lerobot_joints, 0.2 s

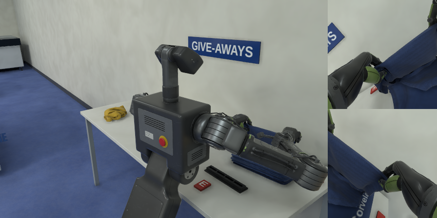R joints 50 58 -65 107 -2 -38 76, 604 -242 195, 61 9 -79, 78 12 61, 0, tips 19 49 120, 20 64 127, 3 60 126, -13 54 122, -28 55 109. L joints 68 23 -89 98 -6 -64 88, 604 -12 193, 59 -14 -79, -78 15 -61, 0, tips 19 -46 121, 20 -64 127, 5 -60 126, -13 -53 122, -28 -55 109. Torso joints 467. Base. Camera -666 -729 828, 63 70 -34, 74 -68 -3
{"right_j1.pos": 50.1, "right_j2.pos": 58.3, "right_j3.pos": -65.5, "right_j4.pos": 107.3, "right_j5.pos": -2.5, "right_j6.pos": -37.9, "right_j7.pos": 76.5, "right_grip.pos": 0, "right_thumb_x.pos": 18.8, "right_thumb_y.pos": 48.8, "right_thumb_z.pos": 120.2, "right_index_x.pos": 19.5, "right_index_y.pos": 64.1, "right_index_z.pos": 126.7, "right_middle_x.pos": 3.2, "right_middle_y.pos": 60.1, "right_middle_z.pos": 125.6, "right_ring_x.pos": -12.6, "right_ring_y.pos": 54.3, "right_ring_z.pos": 122.0, "right_little_x.pos": -27.8, "right_little_y.pos": 54.9, "right_little_z.pos": 109.5, "left_j1.pos": 68.3, "left_j2.pos": 23.1, "left_j3.pos": -88.8, "left_j4.pos": 98.4, "left_j5.pos": -5.7, "left_j6.pos": -63.6, "left_j7.pos": 88.1, "left_grip.pos": 0, "left_thumb_x.pos": 18.8, "left_thumb_y.pos": -46.4, "left_thumb_z.pos": 120.8, "left_index_x.pos": 20.2, "left_index_y.pos": -63.9, "left_index_z.pos": 126.6, "left_middle_x.pos": 4.7, "left_middle_y.pos": -59.8, "left_middle_z.pos": 126.0, "left_ring_x.pos": -12.6, "left_ring_y.pos": -53.1, "left_ring_z.pos": 121.8, "left_little_x.pos": -28.0, "left_little_y.pos": -54.9, "left_little_z.pos": 109.2, "t1.pos": 467.2, "forward.pos": 0.0, "left.pos": 0.0, "turn_left.pos": 0.0}

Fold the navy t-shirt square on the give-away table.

{"right_j1.pos": 44.8, "right_j2.pos": 59.1, "right_j3.pos": -63.6, "right_j4.pos": 109.1, "right_j5.pos": -8.5, "right_j6.pos": -37.7, "right_j7.pos": 80.5, "right_grip.pos": 0, "right_thumb_x.pos": 21.2, "right_thumb_y.pos": 79.4, "right_thumb_z.pos": 100.0, "right_index_x.pos": 19.8, "right_index_y.pos": 33.6, "right_index_z.pos": 113.5, "right_middle_x.pos": 4.5, "right_middle_y.pos": 46.3, "right_middle_z.pos": 118.6, "right_ring_x.pos": -12.1, "right_ring_y.pos": 53.8, "right_ring_z.pos": 121.9, "right_little_x.pos": -27.7, "right_little_y.pos": 54.9, "right_little_z.pos": 109.5, "left_j1.pos": 65.5, "left_j2.pos": 23.8, "left_j3.pos": -89.5, "left_j4.pos": 100.6, "left_j5.pos": -9.1, "left_j6.pos": -65.3, "left_j7.pos": 89.7, "left_grip.pos": 0, "left_thumb_x.pos": 21.8, "left_thumb_y.pos": -79.2, "left_thumb_z.pos": 98.5, "left_index_x.pos": 19.7, "left_index_y.pos": -33.8, "left_index_z.pos": 113.2, "left_middle_x.pos": 4.9, "left_middle_y.pos": -45.8, "left_middle_z.pos": 118.9, "left_ring_x.pos": -12.5, "left_ring_y.pos": -53.0, "left_ring_z.pos": 121.3, "left_little_x.pos": -27.9, "left_little_y.pos": -55.3, "left_little_z.pos": 109.2, "t1.pos": 467.2, "forward.pos": 0.0, "left.pos": -0.1, "turn_left.pos": 0.0}
